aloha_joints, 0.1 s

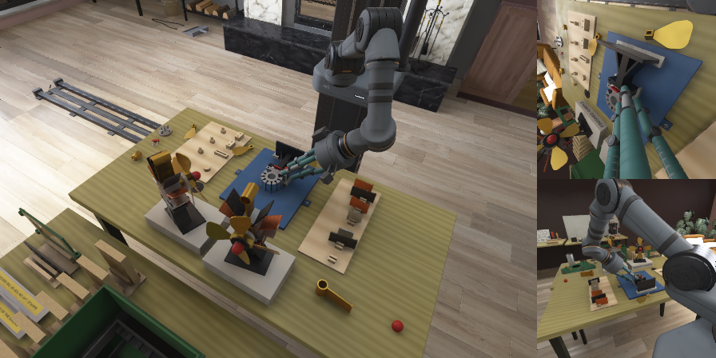R joints -15 -19 45 101 -66 77 162, 563 52 65, 10 -69 -72, -85 32 -42, 28. Torso joints 712. Base. Camera 1176 342 745, -59 -35 -73, -52 85 1
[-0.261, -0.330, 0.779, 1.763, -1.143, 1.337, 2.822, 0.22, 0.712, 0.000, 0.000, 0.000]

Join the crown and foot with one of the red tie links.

[-0.253, -0.332, 0.779, 1.775, -1.133, 1.313, 2.831, 0.13, 0.712, 0.000, 0.000, 0.000]
